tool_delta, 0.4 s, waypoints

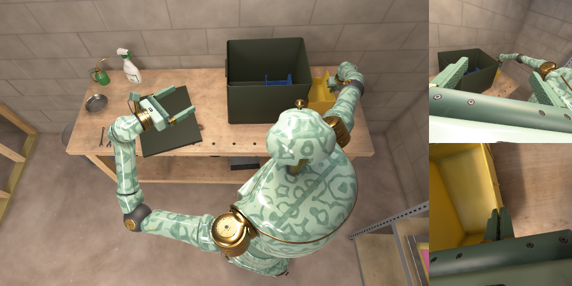R 611 1209 992, 1 98 21, 100 -1 -2, 3. L -151 657 529, 80 7 60, 61 -8 -79, 110. Camera 1327, -6 87 48, 100 6 0

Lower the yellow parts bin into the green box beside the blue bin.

R513505451487497501497 L500500500
